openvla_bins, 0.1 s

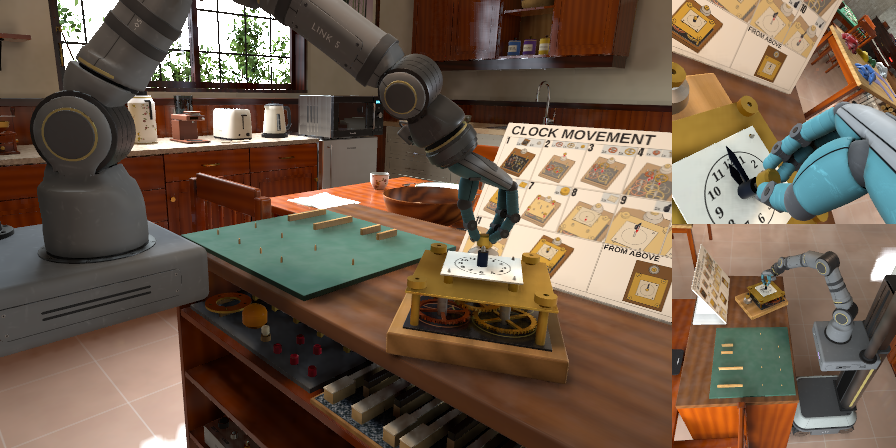R 197 12 655, 1 96 27, 100 -1 0, 9, tips 13 27 104, 20 49 105, 6 49 105. Base. Camera 323, 1 -97 -26

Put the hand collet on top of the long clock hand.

128 130 128 128 128 128 0 128 128 128 128 128 128 128 128 128 128 128 128
